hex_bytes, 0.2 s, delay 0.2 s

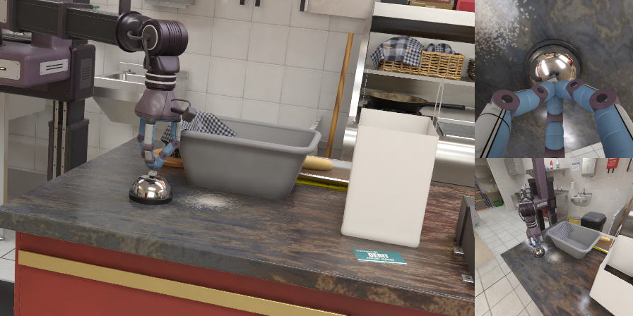R -133 336 1224, 0 100 0, -95 0 -30, 0, tips 0 -7 147, 8 4 146, -6 5 147. Camera 1335, 3 25 97, 99 -11 0

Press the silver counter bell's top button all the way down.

80180C82C800800800FFF800800800800800800800800800
